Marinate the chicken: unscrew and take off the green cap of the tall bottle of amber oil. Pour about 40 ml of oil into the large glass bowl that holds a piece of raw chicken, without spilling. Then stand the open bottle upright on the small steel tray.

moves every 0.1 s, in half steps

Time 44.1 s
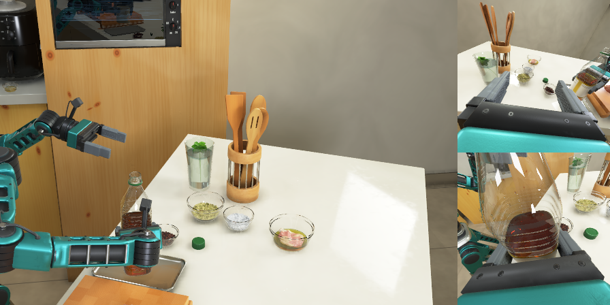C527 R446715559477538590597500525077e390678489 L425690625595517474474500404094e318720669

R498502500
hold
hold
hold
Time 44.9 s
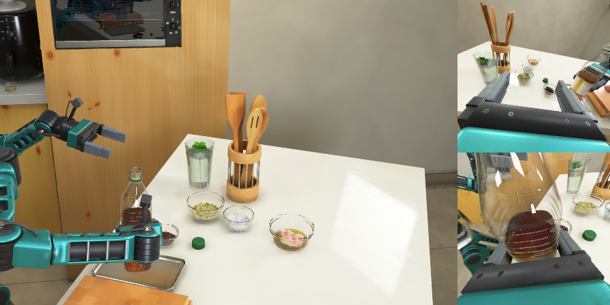C527 R446711559477538590597500525077e389677489 L425690625595517474474500404094e318720669

R520460501502512499500
R533468500501520496500
R546482499501528496500
R554492499501532496500
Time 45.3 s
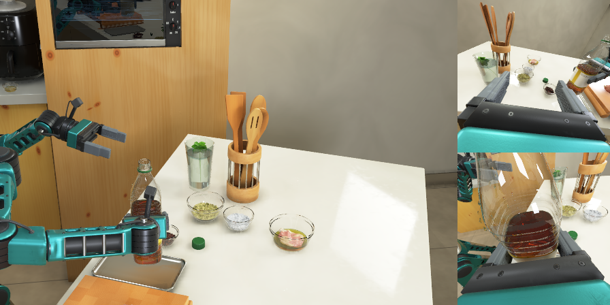C527 R454706559494538592600498508077e388676488 L425690625595517474474500404094e318720669

R558498498501534494500
R558498498500536492500
R558500498500536492500
R558500498498534491500
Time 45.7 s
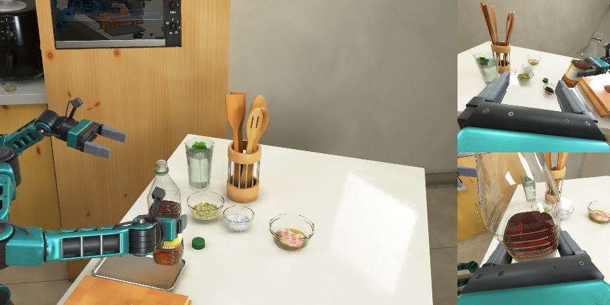C527 R468707559521537590598492481077e386677488 L425690625595517474474500404094e318720669

R559500496498534491500
R557498496498534491500
R555498495496534491500
R555498493494534490500
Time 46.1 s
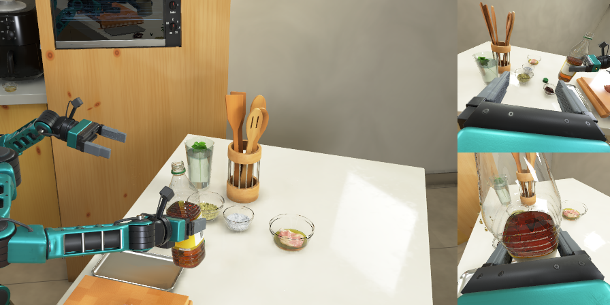C527 R481707558546538581589485457077e387675488 L425690625595517474474500404094e318720669

R555496493495534488500
R555498493493534488500
R555498493492534490500
R553496493492534490500
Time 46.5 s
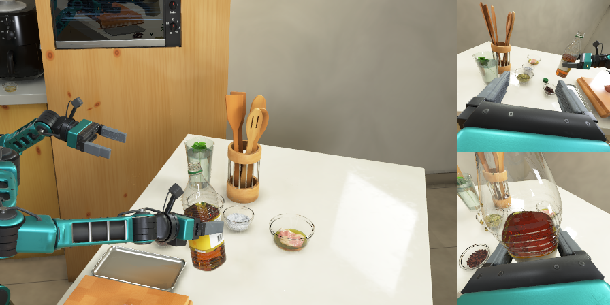C527 R493708557567537564573476436077e391670490 L425690625595517474474500404094e318720669

R553494493490534489500
R551496493490532489500
R551496493490532489500
R551496493488532491500
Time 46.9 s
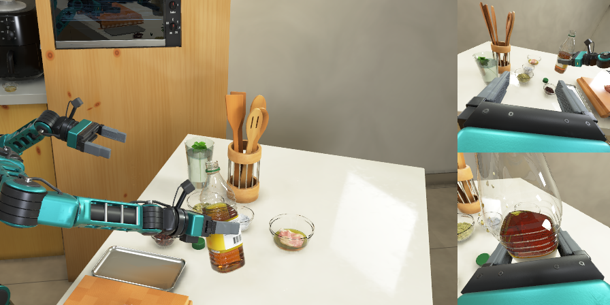C527 R505708555583536542553466423077e401657496 L425690625595517474474500403094e318720669

R550496492486532490500
R550496492486532490500
R548496490485534492500
R548496490485534494500
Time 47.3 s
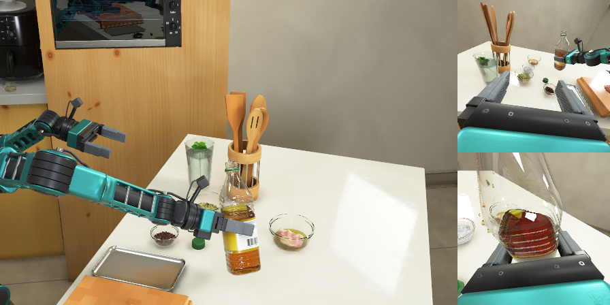C527 R516708553593535516531456416077e413647509 L425690625595517474474500403094e318720669

R548494490485532494500
R548492490483532494500
R546494489483532494500
R544494491483530496500
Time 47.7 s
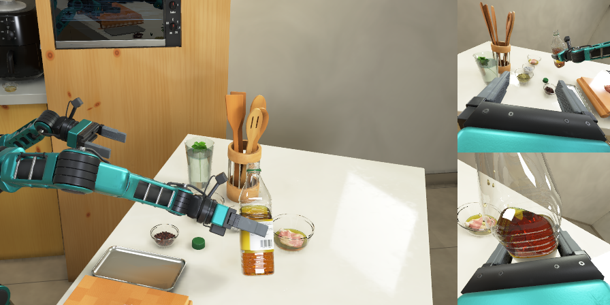C527 R525708551594532492511446416077e423651518 L425690625595517474474500403094e318720669

R545492493482530497500
R543490492482530497500
R537492491484526498500
R531494483486524498500e511670521
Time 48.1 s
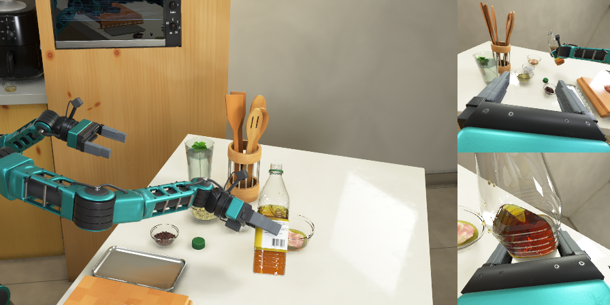C527 R535709548589530464491435424077e430675521 L425690625595517474474500404094e318720669

R527500482485524500500e511636552
R525498498479518501500
R518500503472512503500
R508502500470506505500
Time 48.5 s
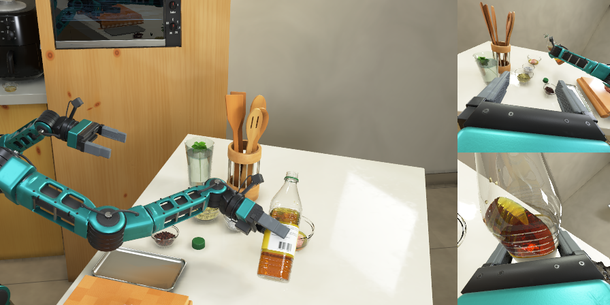C527 R540710547582525449485423438077e433697534 L425690625595517474474500403094e318720669

R501504496467504506500
R500508494467500506500
R498510493472498505500
R496510493474500506500
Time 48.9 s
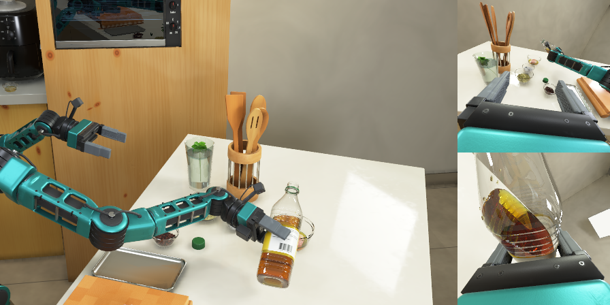C527 R540713545581518444488412454077e434699537 L425690625595517474474500404094e318720669

R496510491476500506500
R498508493478500505500
R498506493481500503500
R497506495484500504500
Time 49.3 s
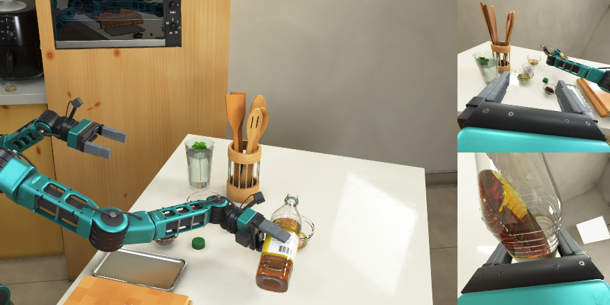C527 R540716543580512441492405471077e434700538 L425690625595517474474500404094e318720669

R497504497487500503500
R497502497487500501500
R497502497489500501500
R499500498491500502500
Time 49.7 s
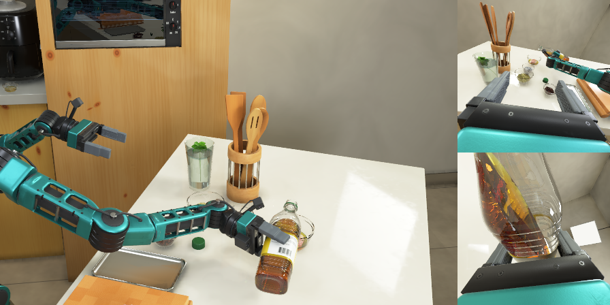C527 R540718543580509441494403478077e433701538 L425690625595517474474500404094e318720669

R498498500491500502500
R498498500
R498496500496500501500
R498496500496500501500
